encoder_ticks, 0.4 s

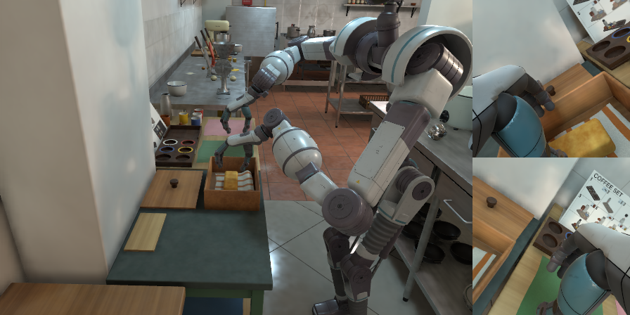R joints 62 80 -67 137 35 -69 76, 510 -332 176, 0 0 -100, 99 -17 0, 52, tips 21 22 153, 30 94 154, 6 94 154. L joints 50 23 -67 121 -3 -88 62, 565 -97 116, 23 -4 -97, -96 16 -23, 70, tips 21 -13 154, 30 -104 155, 6 -103 155. Torso joints 532. Camera 754 1120 727, -15 -89 -43, -99 16 2
2749,2962,1283,3605,2441,1263,2912,52,21,22,153,30,94,154,6,94,154,2616,2305,1287,3429,2019,1048,2757,70,21,-13,154,30,-104,155,6,-103,155,532

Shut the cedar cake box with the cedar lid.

2749,2962,1283,3605,2442,1263,2912,52,21,21,153,30,94,154,6,94,154,2629,2298,1300,3446,2036,1019,2744,70,21,-12,154,30,-103,155,6,-103,155,532
